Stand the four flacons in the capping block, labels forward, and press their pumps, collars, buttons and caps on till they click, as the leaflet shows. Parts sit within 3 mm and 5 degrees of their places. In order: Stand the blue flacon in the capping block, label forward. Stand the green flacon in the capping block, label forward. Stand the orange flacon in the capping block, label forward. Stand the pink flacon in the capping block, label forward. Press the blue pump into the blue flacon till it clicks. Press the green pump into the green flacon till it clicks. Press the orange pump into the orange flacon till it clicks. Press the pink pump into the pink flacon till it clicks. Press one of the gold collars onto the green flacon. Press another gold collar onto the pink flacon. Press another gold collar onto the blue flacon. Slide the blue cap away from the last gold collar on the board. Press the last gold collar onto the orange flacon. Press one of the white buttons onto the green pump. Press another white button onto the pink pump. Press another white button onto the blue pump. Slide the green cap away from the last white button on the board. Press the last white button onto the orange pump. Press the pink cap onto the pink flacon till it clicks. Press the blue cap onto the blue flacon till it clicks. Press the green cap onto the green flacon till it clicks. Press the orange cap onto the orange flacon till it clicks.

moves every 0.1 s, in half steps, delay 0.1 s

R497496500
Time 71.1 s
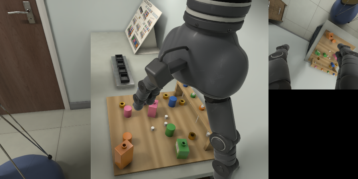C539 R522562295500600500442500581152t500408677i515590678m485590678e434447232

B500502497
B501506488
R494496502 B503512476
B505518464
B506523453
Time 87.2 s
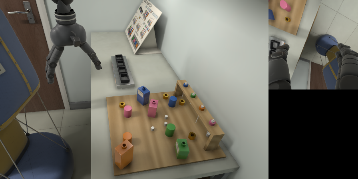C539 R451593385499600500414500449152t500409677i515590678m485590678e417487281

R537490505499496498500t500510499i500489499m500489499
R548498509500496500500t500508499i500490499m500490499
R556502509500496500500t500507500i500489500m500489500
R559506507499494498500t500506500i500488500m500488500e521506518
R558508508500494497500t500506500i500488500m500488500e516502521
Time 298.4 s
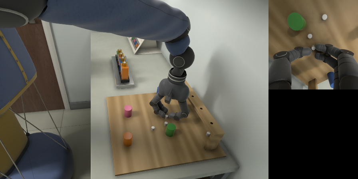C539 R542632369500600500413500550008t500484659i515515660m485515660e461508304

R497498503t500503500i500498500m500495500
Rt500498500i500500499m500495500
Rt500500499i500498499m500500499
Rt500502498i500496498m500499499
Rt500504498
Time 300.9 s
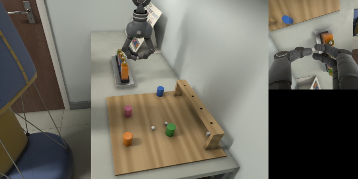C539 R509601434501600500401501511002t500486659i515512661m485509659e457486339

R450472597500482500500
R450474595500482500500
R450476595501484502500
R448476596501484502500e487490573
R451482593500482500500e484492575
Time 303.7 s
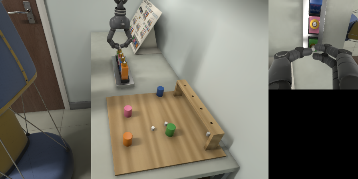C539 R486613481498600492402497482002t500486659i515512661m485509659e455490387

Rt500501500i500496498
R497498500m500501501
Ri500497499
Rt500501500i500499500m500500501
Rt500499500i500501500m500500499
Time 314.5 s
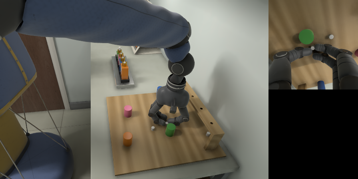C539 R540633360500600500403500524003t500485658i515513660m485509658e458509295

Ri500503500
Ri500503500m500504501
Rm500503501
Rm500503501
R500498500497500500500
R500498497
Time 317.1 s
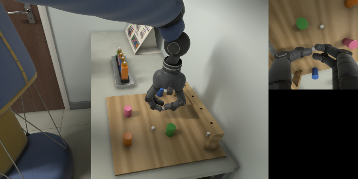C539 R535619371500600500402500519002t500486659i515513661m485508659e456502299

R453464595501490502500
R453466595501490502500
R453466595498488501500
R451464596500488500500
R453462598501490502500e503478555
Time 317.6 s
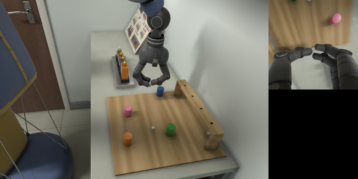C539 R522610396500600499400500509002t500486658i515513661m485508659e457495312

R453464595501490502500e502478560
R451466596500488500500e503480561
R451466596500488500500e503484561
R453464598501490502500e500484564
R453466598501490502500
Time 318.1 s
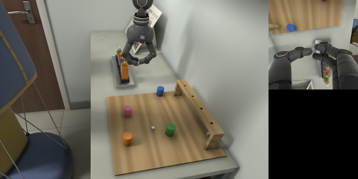C539 R510601422500600499400500499002t500486658i515513661m485508659e457488328

R453466595500490500500
R453466595500488500500
R451466596500488500500
R451472596500490500500e492486573
R454494591501490502500e498498568
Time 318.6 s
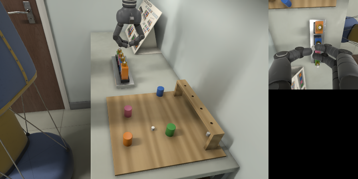C539 R498592448501600499401500489002t500486658i515513661m485508659e455483347

R459520581501490502500e507514563
R472546559
R482562537502496499500
R490560516
R494542505
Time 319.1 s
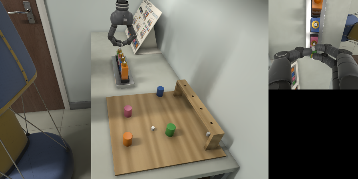C539 R490604464500600499402500482002t500486658i515513661m485508659e459488363

R496522501
R497508500
R498502501
R498502501
hold
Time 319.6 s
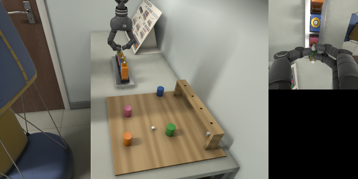C539 R490607465500600500402500482002t500486658i515513661m485508659e460490363

hold
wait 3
R497506500
R495512497
R496510498
hold
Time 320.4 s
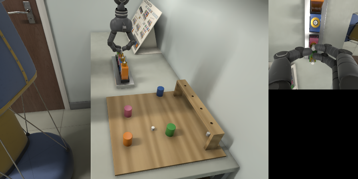C539 R489609464500600500402500482002t500486659i515513661m485508659e461491362

hold
hold
hold
R497500500
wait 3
Rt500502499i500498499
Rt500500501i500499500
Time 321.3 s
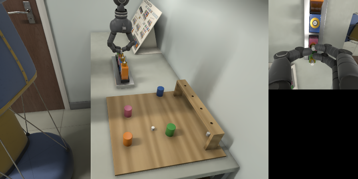C539 R489610464500600500402500482002t500486658i515513661m485508659e461491362

Rt500498500i500502500m500502500
Rt500497500i500503500m500503500
Rt500496500i500504500m500505500
hold
Rt500499500m500505501
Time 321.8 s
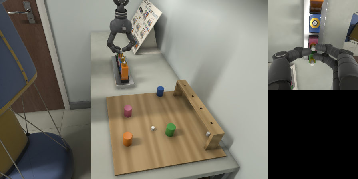C539 R489610464500600500402500482008t500483659i515515661m485511659e461492362

hold
R498494501
R498486501i500500499m500502500
R498480501501500502500
R498482501m500501500
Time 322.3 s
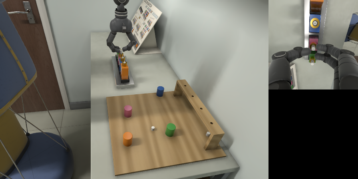C539 R489609464500600500402500482012t500482659i515517660m485516660e461491362

R498488501
R498492501
hold
hold
hold
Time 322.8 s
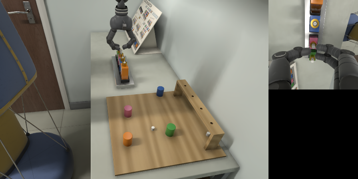C539 R489606464500600500402500482012t500482659i515517660m485516660e460490361

Rt500505500i500495500m500495500
hold
Rt500505500
Rt500504500i500495500m500495500
Rt500504500i500495500m500495500
Rt500504500m500495500
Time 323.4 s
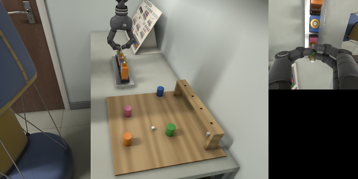C539 R489606464500600500402500482000t500488659i515511660m485510660e460490361

R497502500t500500499i500499500m500499500
R497508500t500502498i500498499m500498499
R498512501t500504497i500496498m500497498
R498514501t500506497i500495498m500496498
R498518501e504508507
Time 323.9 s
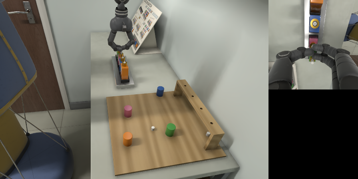C539 R489608464500600500402500482000t500492656i515506658m485506659e461491361

R497526500
R496528501t500502500i500499501
R497528500498500501500
hold
hold
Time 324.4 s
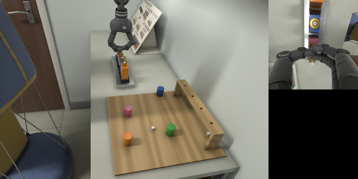C539 R489609464500600500402500483000t500493654i515505655m485505658e461491362

R497518500t500502502
R497510500t500498502i500502503m500502500
R497504500t500491504i500509504m500509501
R497496500t500487504i500514504m500513502
R497474500t500486505i500515505m500512502
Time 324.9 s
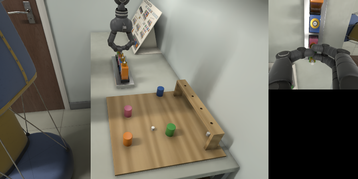C539 R489609464500600499402499483000t500491655i515507656m485510659e460491363

R499450496t500488504i500513504
R504428480t500495501i500505501
R510424462500498500500t500499500i500501500
R520448438500496500500t500502500i500498500
R527478418e490482434
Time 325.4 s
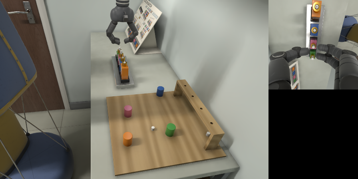C539 R491594458500600500402500481019t500478659i515521660m485519660e456484357

R532506406500498500500t500501500i500499500
R532522406500496500500
R532530406
R530530404497496500500
R529528406497496500500e497512433
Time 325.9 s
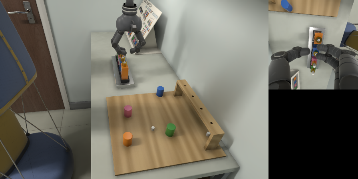C539 R500598432500600501402500479017t500479659i515519660m485519660e455483336

R530528407499496498500e494512433
R532528406e496516432
R530530404500496500500e496518435
R530530407
R530528407497496500500
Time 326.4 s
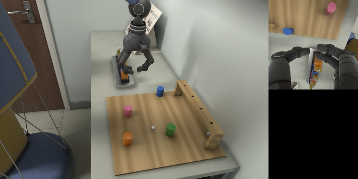C539 R508606405499600501403500475017t500479659i515519660m485519660e453487317

R530528407
R530528407499498498500
R530530407500496500500e490520443
R530530404500496500500e489518448
R530528407499496498500
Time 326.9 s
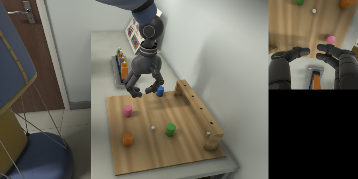C539 R518616376499600501404499471017t500479659i515519660m485519660e450493298

R529530408
R526532421499498498500
R521532433499498498500
R513530454e506534473
R507526472499498498500e512544474
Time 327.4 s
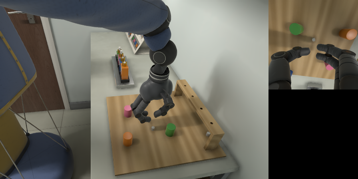C539 R524624356500600500405500469017t500479659i515519660m485519660e448498288

R504516489e511536482
R500508497
hold
hold
R498498501
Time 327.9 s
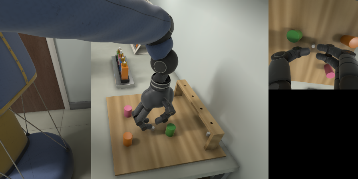C539 R525628354500600500405500468017t500479659i515519660m485519660e449504284

hold
hold
hold
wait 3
R498496504
hold
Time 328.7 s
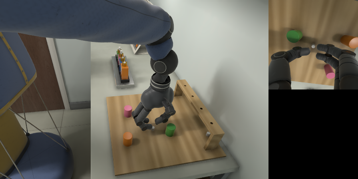C539 R525628354500600500405500469017t500479659i515519660m485519660e449504284

hold
R498496501
hold
R498498501t500504500i500495500m500496500
R498510501t500505500m500495500
R498522501i500495500m500495500
R498522501t500504500i500494500m500495500
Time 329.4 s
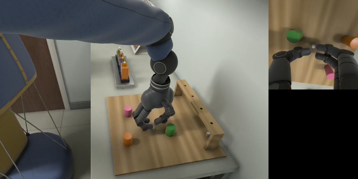C539 R525630354500600500405500468010t500483659i515515660m485516660e450505284

R498516501t500503500i500495500m500495500
Rt500504500i500494500m500495500
Rt500499499i500499499m500495499
Rt500500499i500498498m500499499
Rt500502498i500496497m500499499
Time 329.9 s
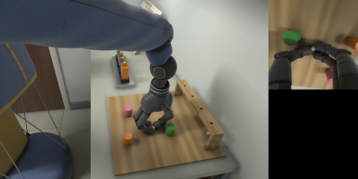C539 R525633354500600500405500469003t500485659i515512661m485509660e451507284

Ri500497498
Rt500504498
Ri500496499
hold
R497494503
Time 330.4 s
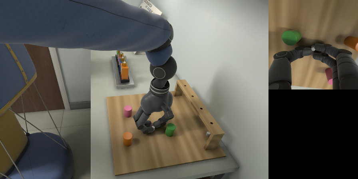C539 R525633354500600500405500469002t500485658i515512661m485509659e451507284

R497472505i500496498
R493448514
R486428536498502501500
R479424558498504501500e496460535
R472434578e502464541
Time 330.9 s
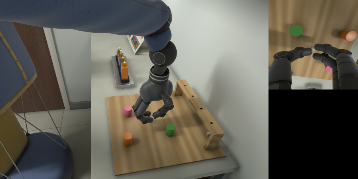C539 R524621359500600500405500469002t500485658i515512661m485509659e449502285

R467452590500504500500e510476545
R464464598e517484549
R462472600501504502500e518488554
R462472602501506502500
R464472601
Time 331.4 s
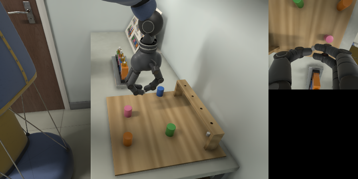C539 R514610386500600500403500474002t500485658i515512661m485509659e452493301

R462472600500504500500
R462474600500504500500
R462474600500504500500e514488568
R464472601501504502500e513486569
R462472602501504502500e511488570
